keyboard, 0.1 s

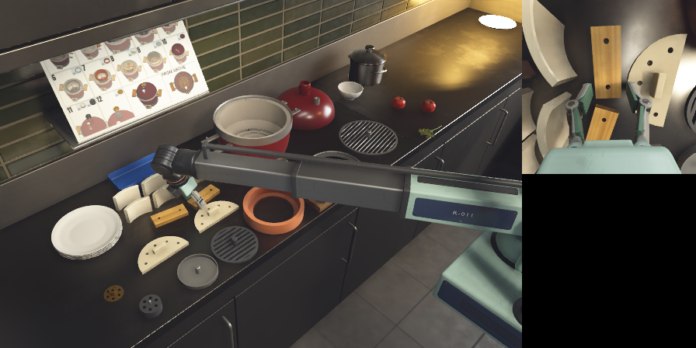R -216 1004 1034, 23 94 26, 77 -1 -64, 58. Base. Camera 1028, 0 65 76, 100 0 0

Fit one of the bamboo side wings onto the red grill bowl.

> x40
